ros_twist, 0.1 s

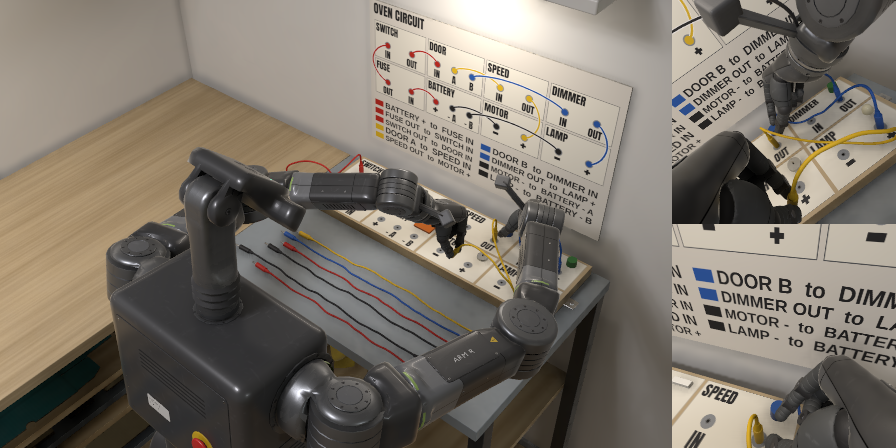R 739 -46 71, 0 57 -82, 100 0 0, 5, tips 15 32 124, 16 61 126, 7 44 74, -9 40 65, -21 39 60. L 587 -16 104, 4 -14 -99, -99 12 -6, 0, tips 15 -37 126, 16 -58 127, 7 -44 68, -10 -41 61, -21 -40 55. Base. Camera -402 -664 1186, 54 53 -65, 67 -74 -5

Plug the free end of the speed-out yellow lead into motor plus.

right_twist: {linear: {x: 0.000, y: 0.000, z: 0.000}, angular: {x: 0.00, y: 0.00, z: 0.00}}
right_gripper: {position: 0.005}
right_thumb: {thumb_x: 0.000, thumb_y: 0.000, thumb_z: 0.000}
right_index: {index_x: 0.000, index_y: 0.000, index_z: 0.000}
right_middle: {middle_x: 0.000, middle_y: 0.000, middle_z: 0.000}
right_ring: {ring_x: 0.000, ring_y: 0.000, ring_z: 0.000}
right_little: {little_x: 0.000, little_y: 0.000, little_z: 0.000}
left_twist: {linear: {x: 0.068, y: 0.006, z: 0.010}, angular: {x: -0.66, y: 0.12, z: 0.15}}
left_gripper: {position: 0.000}
left_thumb: {thumb_x: 0.000, thumb_y: 0.000, thumb_z: 0.000}
left_index: {index_x: 0.000, index_y: 0.000, index_z: 0.000}
left_middle: {middle_x: 0.000, middle_y: 0.000, middle_z: 0.000}
left_ring: {ring_x: 0.000, ring_y: 0.000, ring_z: 0.000}
left_little: {little_x: 0.000, little_y: 0.000, little_z: 0.000}
cmd_vel: {linear: {x: 0.000, y: 0.000}, angular: {z: 0.00}}
